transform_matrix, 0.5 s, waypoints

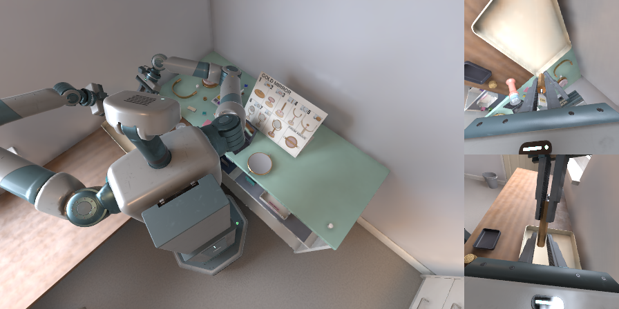R 588 1 230, -13 78 -61, 98 20 5, 27. L 578 38 275, 17 -59 -79, 91 -21 35, 18. Base. Camera -281 -31 1110, 38 -24 -89, -53 -84 0
right matrix: -0.161 0.978 -0.132 0.588 0.590 0.203 0.782 0.001 0.791 0.047 -0.609 0.230; gripper: 0.027
left matrix: 0.373 0.913 0.165 0.578 0.781 -0.213 -0.586 0.038 -0.500 0.348 -0.793 0.275; gripper: 0.018
base: 0.000 0.000 0.000

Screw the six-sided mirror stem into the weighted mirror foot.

right matrix: -0.160 0.978 -0.134 0.590 0.589 0.203 0.782 -0.012 0.792 0.047 -0.608 0.241; gripper: 0.045
left matrix: 0.379 0.910 0.166 0.578 0.780 -0.218 -0.587 0.038 -0.498 0.352 -0.792 0.276; gripper: 0.007
base: 0.001 -0.001 0.001
